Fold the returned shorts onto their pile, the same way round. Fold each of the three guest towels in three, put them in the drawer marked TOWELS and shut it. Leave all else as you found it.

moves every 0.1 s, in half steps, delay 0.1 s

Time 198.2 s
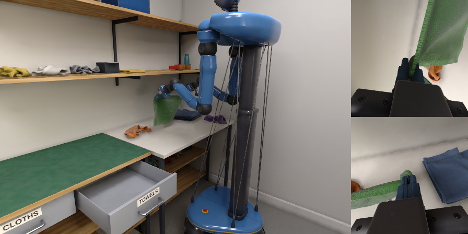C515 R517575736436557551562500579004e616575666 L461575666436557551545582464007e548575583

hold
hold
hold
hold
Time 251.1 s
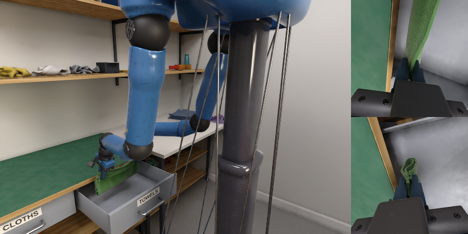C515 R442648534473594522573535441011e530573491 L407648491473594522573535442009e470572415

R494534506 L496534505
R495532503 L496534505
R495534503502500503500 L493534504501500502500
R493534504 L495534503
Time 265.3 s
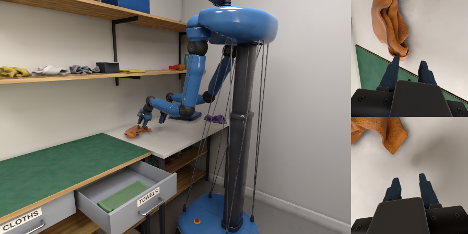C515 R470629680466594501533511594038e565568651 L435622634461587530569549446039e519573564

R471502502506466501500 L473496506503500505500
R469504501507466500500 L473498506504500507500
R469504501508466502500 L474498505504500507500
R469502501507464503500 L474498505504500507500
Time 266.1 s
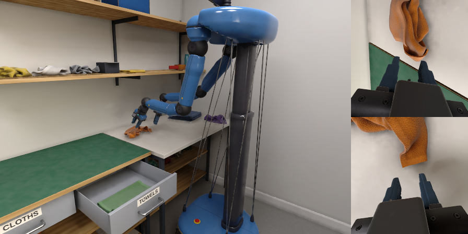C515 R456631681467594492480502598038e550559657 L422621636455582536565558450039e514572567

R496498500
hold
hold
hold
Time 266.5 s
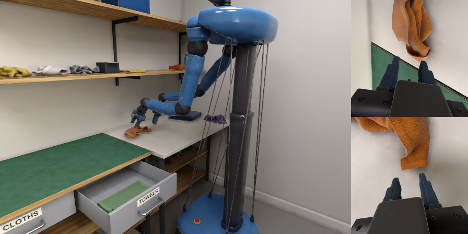C515 R455631681467594491474500597038e547557658 L421621636454581536564559450039e513572568

hold
R499502498
R501502497
hold
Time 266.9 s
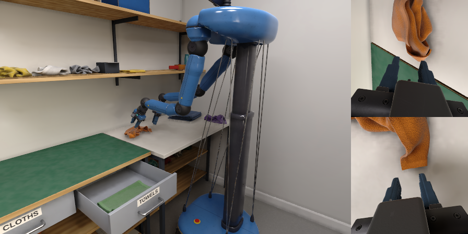C515 R455631681467594491474500597038e547557658 L421621636454581536564559450039e513572568

hold
hold
R491510497498506508500 L498508511505498508493
R482522495496510517500 L492520524511496517500
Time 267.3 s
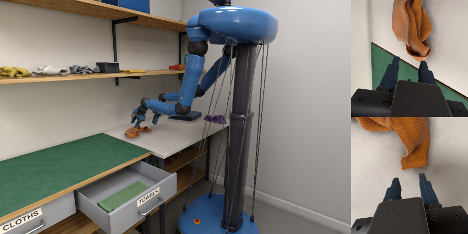C515 R454631680466594492475499597038e547557658 L421621637453580537564560451039e513572568

R483526492496512519500 L491524530515496519500
R481524493497512521500 L492522529515498519500
R480524491497512521500 L494520528515498519500
R480522491497512521500 L492520529513496520500
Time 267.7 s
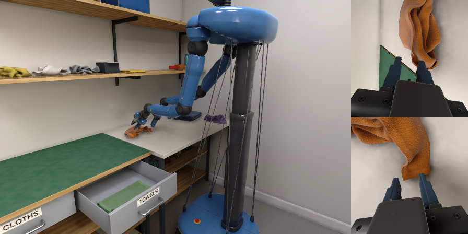C515 R450637679452587493484499599038e549558657 L419626643441569543555573459032e514572568

R481524493497512521500 L492522529513496520500
R482522495496512519500 L493520526515498519500
R489512498498508511500 L496510517
L500502504502500503500
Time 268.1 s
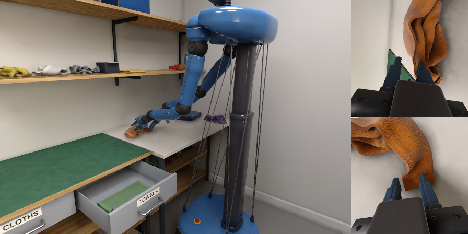C515 R446642677439579495493500600038e549559656 L418631649432555548545583468032e514572570

hold
hold
hold
hold
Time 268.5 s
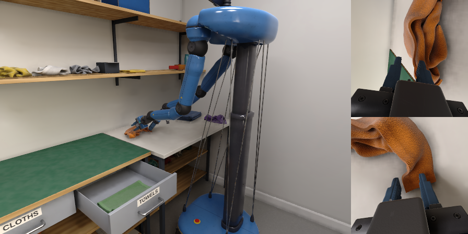C515 R446642677439579496493500600038e549559656 L418631649431554548544584468032e514572570

R497504499500498500500
R496508500
R494510499500498500500
R494510499500496500500
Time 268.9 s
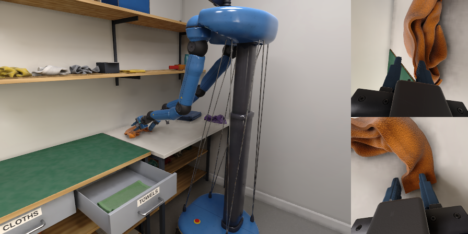C515 R445643677439579495492500600038e547557657 L418631649431555548544584468032e514572570

R494510499500496500500
R494508499500498500497
R497504499500498500508
hold
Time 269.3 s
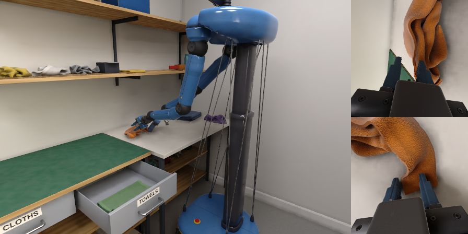C515 R444645677439579494490500599038e542553659 L418631649431555548544584468032e514572570

hold
hold
hold
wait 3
R500502500
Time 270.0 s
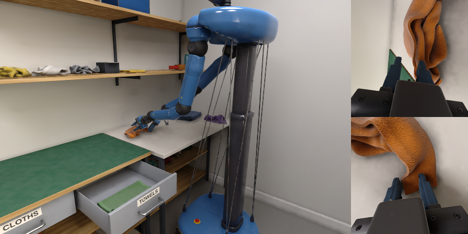C515 R444645677439579494489500599036e541552659 L418631649431555548544584468032e514572570

R500504500
hold
hold
hold
R502504499500500500496
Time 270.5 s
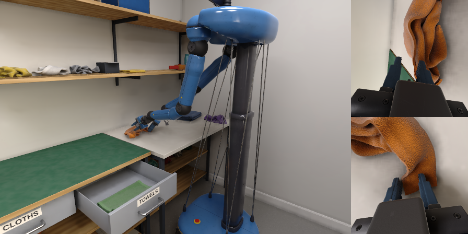C515 R444645677439579494489500599035e540551660 L418631649431554548544584468032e514572570

hold
R502502499
hold
hold
R500502500
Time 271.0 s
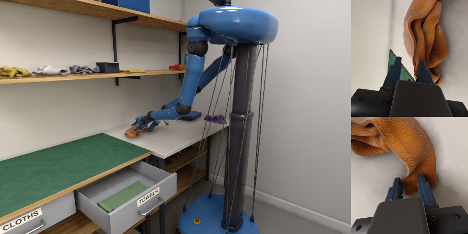C515 R444646677438579494489499599032e540551660 L418631649431555548544584468032e514572570

R502504499499500498497
hold
R502502499
hold
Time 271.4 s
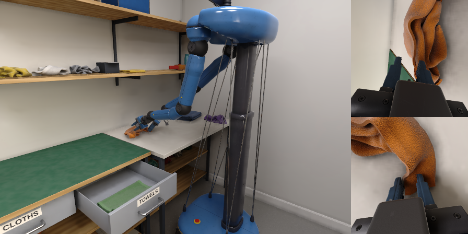C515 R444646678439579494489499599029e539550660 L418630649431554548544584468032e514572570

R502504499500500500496
hold
hold
hold
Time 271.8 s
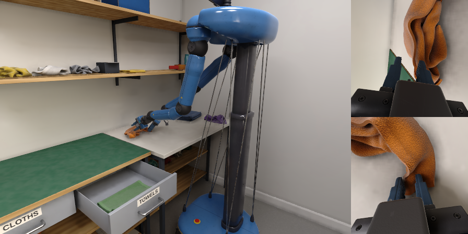C515 R444646678439579494489499599025e539550660 L418630649431554548544584468032e514572570

R502502499497500499496
R502504499
hold
hold
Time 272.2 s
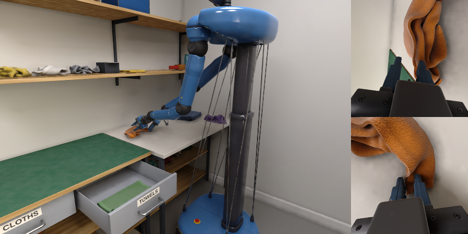C515 R444646678438578494490500599021e538549661 L418630649431554548544584468032e514572570

R502502499499500498496
hold
hold
R503502498500500500500
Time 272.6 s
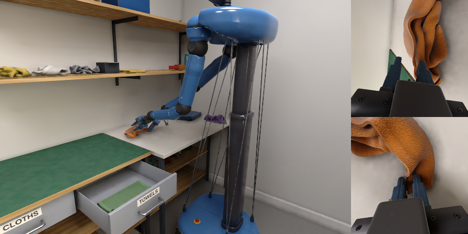C515 R444646678439579493490500599017e538549661 L418631649431555548544584468032e514572570

R502504499500500500497
R503504501
hold
R502502499
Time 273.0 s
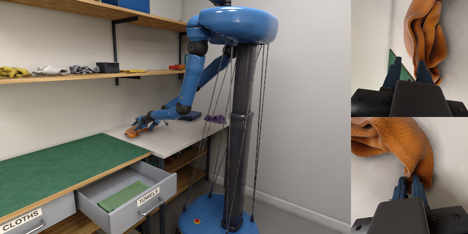C515 R444646678438578494490500599014e538548661 L418630649431554548544584468032e514572570

R502504499499500498493
R502504499500500500493
hold
hold
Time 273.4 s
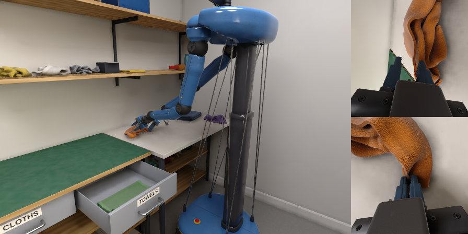C515 R444646678438578494490500599008e537548661 L418631649431555548544584468032e514572570

hold
hold
R503502498
hold
R502504499
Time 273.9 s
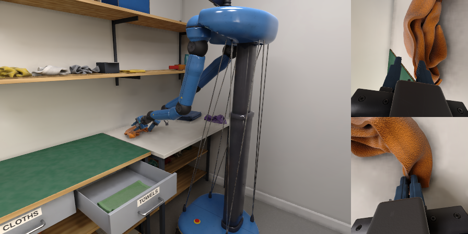C515 R444646678438578494490500599008e538549660 L418631649431555548544584468032e514572570

hold
hold
hold
hold
R502502499
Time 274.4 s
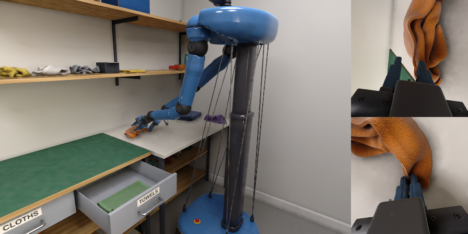C515 R444646678438578494490500599008e538548661 L418630649431554548544584468032e514572570

hold
hold
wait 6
R502504499
hold
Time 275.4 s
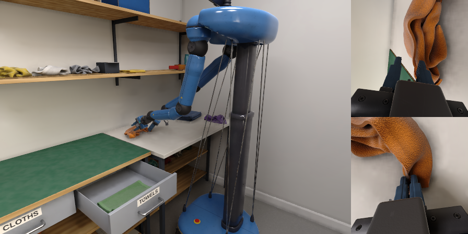C515 R444646678438578494490500599008e538549661 L418631649431555548544584468032e514572570

hold
R502502499
hold
hold
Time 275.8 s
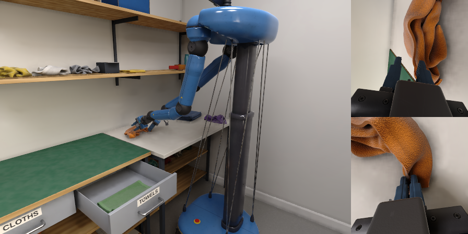C515 R444646678438578494490500599008e538549661 L418631649431554548544584468032e514572570

hold
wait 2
R502504499
hold
hold
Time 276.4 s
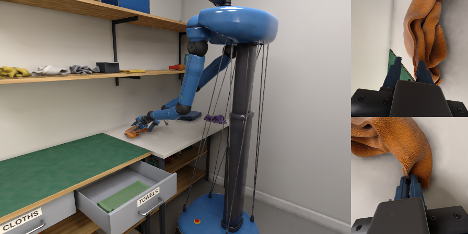C515 R444646678438578494490500599007e538548661 L418630649431554548544584468032e514572570

R502502499
hold
hold
hold
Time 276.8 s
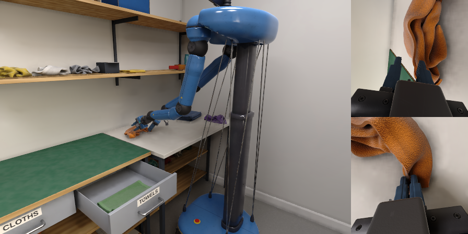C515 R444646678438578494490500599008e538549661 L418631649431555548544584468032e514572570

hold
hold
R502504499
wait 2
R502502499
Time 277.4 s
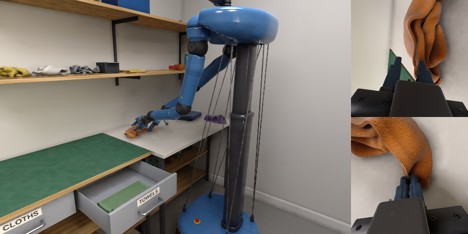C515 R444646678438578494490500599008e537548661 L418630649431554548544584468032e514572570

hold
hold
hold
hold
R502504499
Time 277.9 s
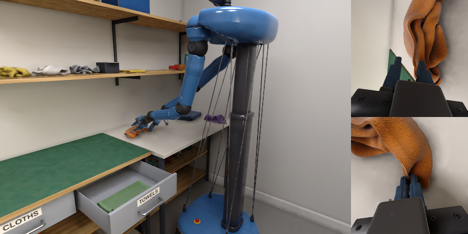C515 R444646678438578494490500599008e538549661 L418631649431555548544584468032e514572570

hold
hold
hold
R502502499
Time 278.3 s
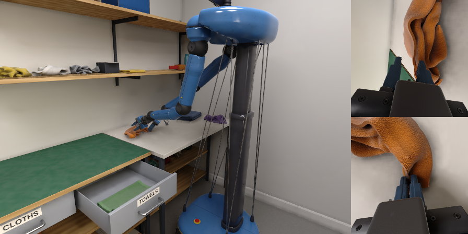C515 R444646678438578494490500599008e537548661 L418630649431554548544584468032e514572570

hold
hold
R502488499502498499500
R500472500507496500500
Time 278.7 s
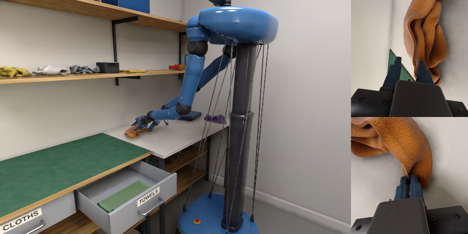C515 R444646678438578494490500599008e538549661 L418631649431555548544584468032e514572570

R500462500510496501500
R497456499508496502500
R496456500511494502500
R492456503517492504500 L500500500
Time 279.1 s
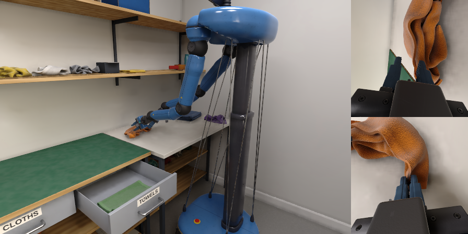C515 R443638678438579496486494599007e548558656 L418631649431555548544584468032e514572570

R491456504521492503500
R491454504521490503500
R491456504519490504500
R489454505519490504500
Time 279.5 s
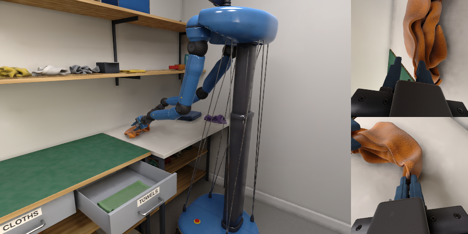C515 R442628679437577503480480596007e552561653 L418631649431555548545584468032e514572570

R491456504521490503500
R491456504521490503500
R489452502522490505500
R488446503525490505500
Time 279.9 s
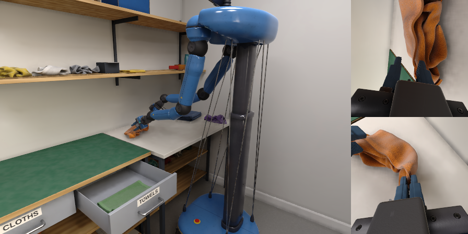C515 R440618680434575510474464590007e554563652 L418631649431555548544584468032e514572570

R488444503527488504500
R487444501527486504500
R487444501527486504500
R488444503527488504500
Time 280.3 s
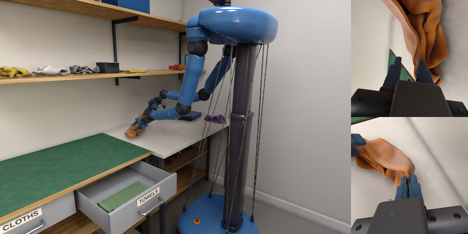C515 R437606680430569518467447578006e555563650 L418631649431555548544584468032e514572570

R492460503521492503500
R496482500
hold
hold
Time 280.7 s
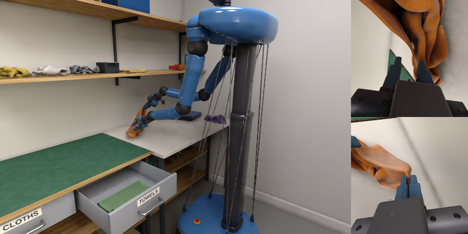C515 R435598681428565524464435567006e555564649 L418631649431555548544584468032e514572570

hold
hold
R502500499
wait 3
R499490498 L503496501510492493503
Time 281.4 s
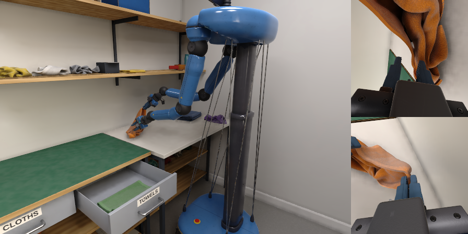C515 R435598681428565524464435567006e555564649 L418631649431555548544584468032e514572570

R498482494 L503492501520484487503
R497478492 L504492500523482485503
R498478494 L506492501522482483503
R498478494 L506492501522482483503
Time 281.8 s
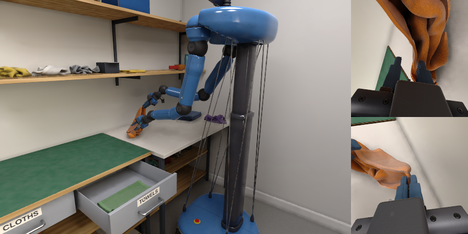C515 R434594680428565524464435567006e555563648 L418629649431554548555582486032e514572570

R498482494 L503492501522482486503
R498488497 L503494501513490491503
hold
hold
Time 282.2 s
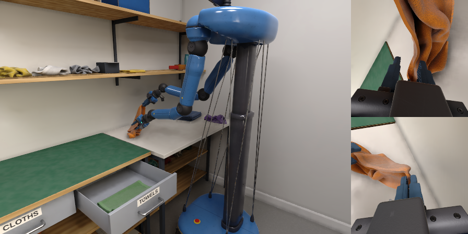C515 R434591679428565524464435568006e554563648 L419628650431555548563578502035e515572569

hold
L500500500
hold
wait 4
L500502507
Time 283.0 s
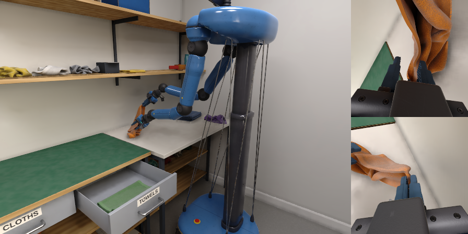C515 R434591679428565524464435568006e554563648 L419628650431555548563578502035e515572569

L499506513
L498508516
L500510514
L496510512
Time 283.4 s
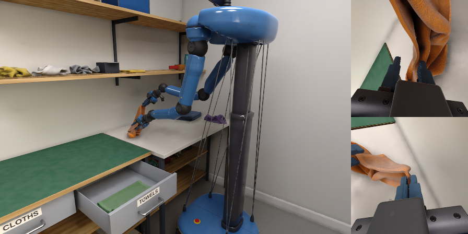C515 R434591679428565524464435567006e554563648 L419629652431554548563578502035e514572571

L490508511
L489506509
L489506509
L483506511
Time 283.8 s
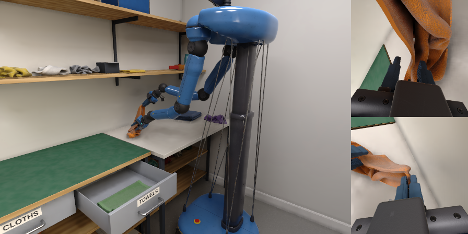C515 R434591679428565524464435568006e554563648 L417631654431555548563578502035e511570574

L480506510
L480504510
L482506509
L487504506
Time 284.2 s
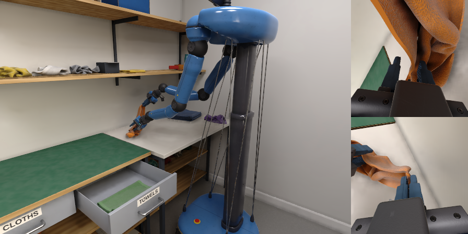C515 R434591679428565524464435568006e554563648 L413633657431554548563578502035e506568578

hold
hold
hold
hold
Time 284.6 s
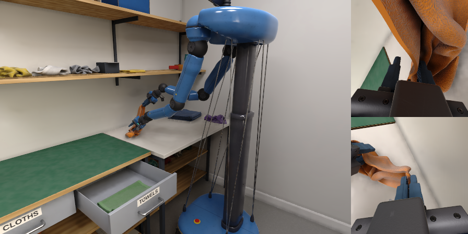C515 R434591679428565524464436568006e554563648 L411633658431555548563578502035e504567580

R502500499
R507500493 L498506504
R515498486 L495512508
R520498482 L495512510
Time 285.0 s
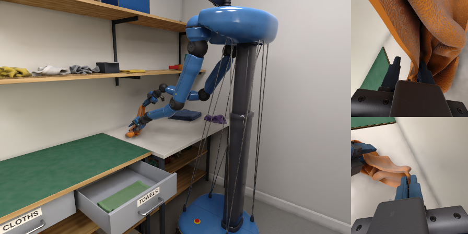C515 R435591678428565524464436568006e555563648 L411634658431555548563578502035e504567580

R518498484 L497510509
R511500491 L499508506
hold
hold
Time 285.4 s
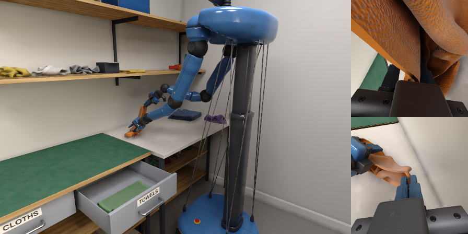C515 R438591675428565524464435567006e558565646 L410636660431554548563578502035e501564584

hold
hold
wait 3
L502502499500500500465
L504504500
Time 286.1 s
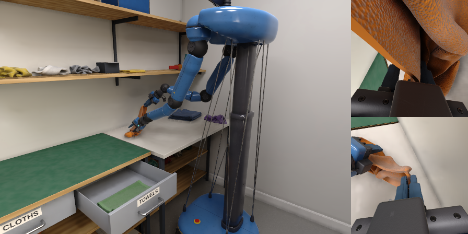C515 R438591675428565524464436568006e558565646 L410637660431555548563578502035e501564584

hold
hold
hold
hold
